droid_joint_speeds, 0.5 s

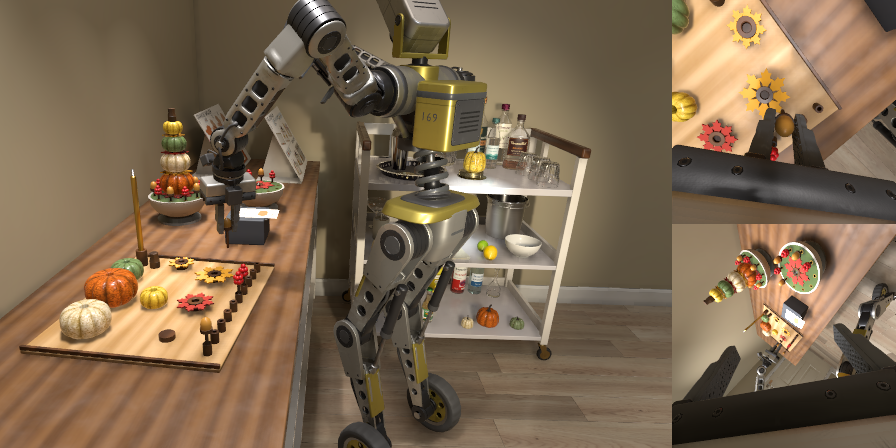R joints 87 26 -57 53 -65 96 -133, 557 -97 395, -12 75 -65, -26 -65 -71, 110. L joints 41 129 -93 117 114 -31 -41, 145 535 138, 18 -4 -98, -23 -97 0, 21. Torso joints 437. Base. Camera -742 1089 520, 66 -67 -34, -71 -71 4

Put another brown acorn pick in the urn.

[0.00, 0.00, 0.00, 0.00, 0.00, 0.00, 0.00, 0.00, -0.54, -0.30, 0.85, 0.35, -0.78, -0.05, 1.41, 0.84, 0.000, 0.000, 0.000, 0.000]
